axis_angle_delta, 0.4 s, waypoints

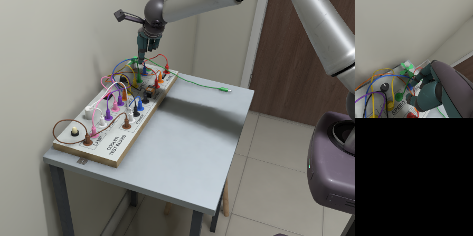R 716 -215 936, 13 6 -99, 42 -91 0, 8, tips 15 30 124, 15 64 125, 6 43 74, -10 40 66, -21 39 60. Base. Camera 288 787 1534, 22 -76 -61, -94 -32 7

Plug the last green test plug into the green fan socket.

position: 0.0 0.1 2.0; rotation: 0.73 0.57 0.37 0.2; thumb: 0.0 0.0 0.0; index: 0.0 0.0 0.0; middle: 0.0 0.0 -0.1; ring: 0.0 0.0 0.0; little: 0.1 0.0 -0.1
base: 0.0 0.0 0.0
